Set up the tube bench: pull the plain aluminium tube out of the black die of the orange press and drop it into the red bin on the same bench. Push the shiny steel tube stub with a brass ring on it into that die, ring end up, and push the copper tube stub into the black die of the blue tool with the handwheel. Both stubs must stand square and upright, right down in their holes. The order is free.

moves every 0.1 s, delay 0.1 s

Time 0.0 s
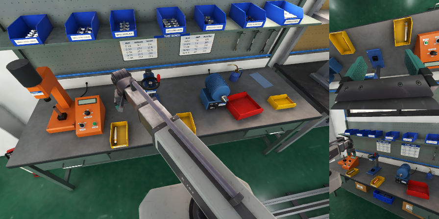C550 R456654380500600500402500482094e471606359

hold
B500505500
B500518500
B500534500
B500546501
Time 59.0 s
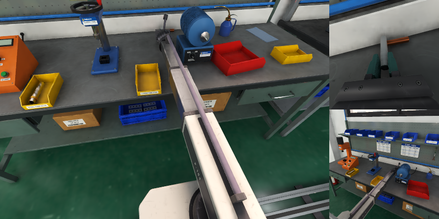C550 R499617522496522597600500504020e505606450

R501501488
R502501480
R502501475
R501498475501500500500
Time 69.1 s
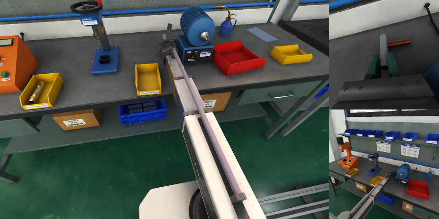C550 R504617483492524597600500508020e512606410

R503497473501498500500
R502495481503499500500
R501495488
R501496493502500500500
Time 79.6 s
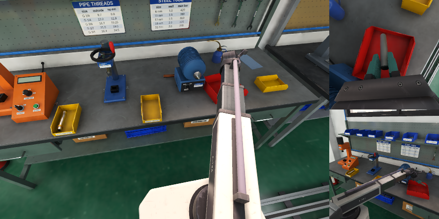C550 R602645441542580543571500430020e575606395

R492504500497500502500
hold
hold
hold
R501503500
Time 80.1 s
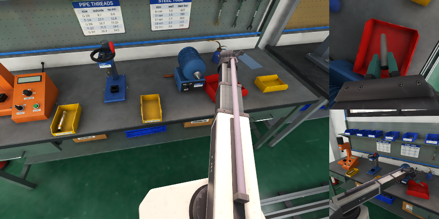C550 R600646441541582541571500430020e574606397

R500509500e501509500
R500518500e501517500
R500524500e501522501
R500528500e502524502
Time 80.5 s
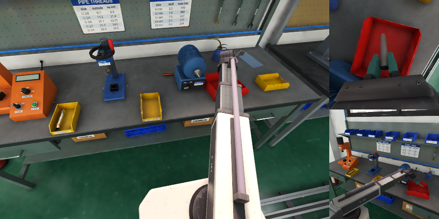C550 R600646441541582541571500430020e574606397

R500526500e501523501
R500521500e500522500
R500512500e500513499
hold
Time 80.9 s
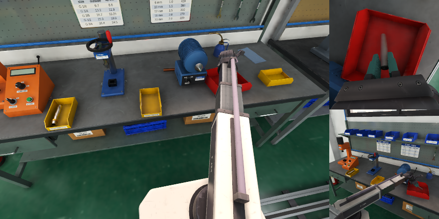C550 R600646441541582541571500430020e575605397

hold
hold
hold
R500500500500500500524
hold
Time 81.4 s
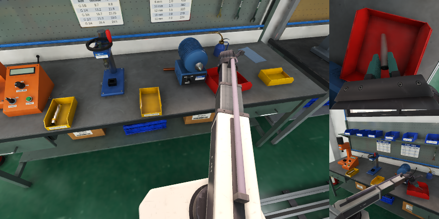C550 R600646441541582541571500430020e574606397

hold
hold
hold
hold
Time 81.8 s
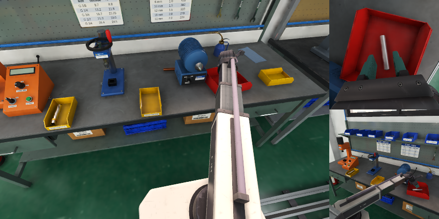C550 R600646441541582541571500430044e574606397

hold
hold
hold
hold
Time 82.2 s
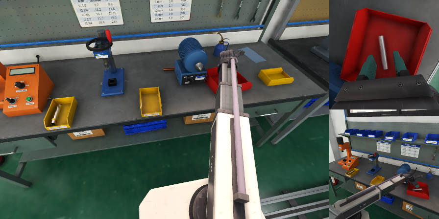C550 R600646441541582541571500430044e574606396

hold
R500499500
R500493500e500493500
R500486500e500486500
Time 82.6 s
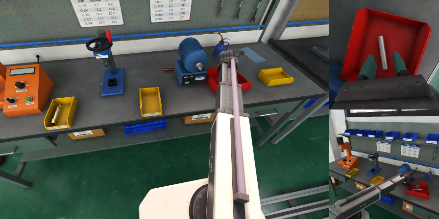C550 R600646441541582541571500430044e574606396

R500483500e500482500
R500486500e500486500
hold
hold
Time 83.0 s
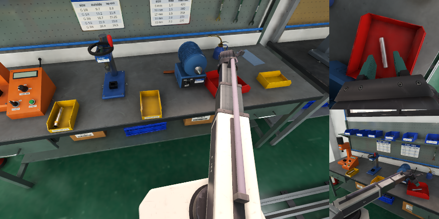C550 R600646441541582541571500430044e574606397

hold
hold
R498500491501504502516
R495500481503509504500
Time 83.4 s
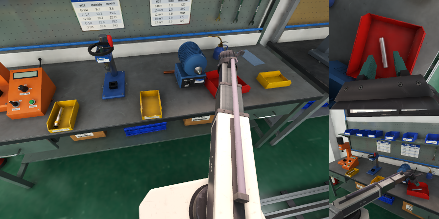C550 R600646439541582540570501428044e574606395

R491500470505514507500
R487501463507518509500
R482502457509524511500
R478503454510527512500
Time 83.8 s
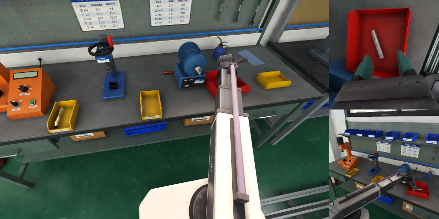C550 R596646427541583539553513416060e571606386

R474503455510528513500
R472503458510528513500
R471503463510529513500
R469503468510529513500
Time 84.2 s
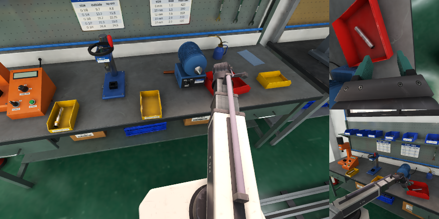C550 R585647409540585535511533406060e562606369

R468503473510529513500
R467503478510529514500
R467503483510529514500
R466503488510529513500
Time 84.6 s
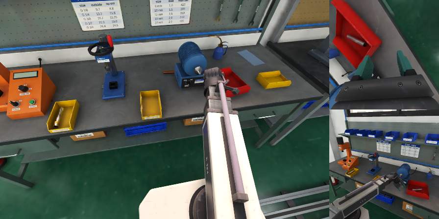C550 R572648398538587531466545417060e552606359

R465504493510529513500
R465504498509530513500
R465503504509530512500
R464502509509530512500
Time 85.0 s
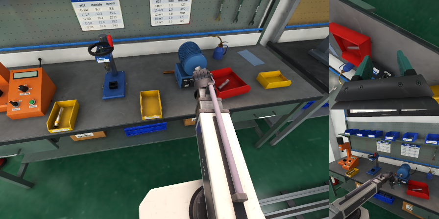C550 R558649395535589528428545447060e542606356

R463502513509530512500
R463502518508530512500
R462502524508530511500
R462503528508531510500
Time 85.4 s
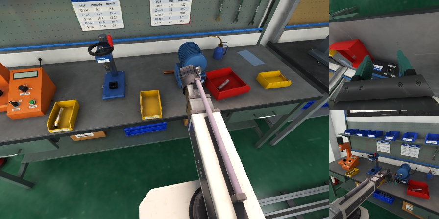C550 R542650401532591525407535489060e531606363

R462502532508531510500
R462502536508531510500
R462501542509531509500
R462501546508531508500
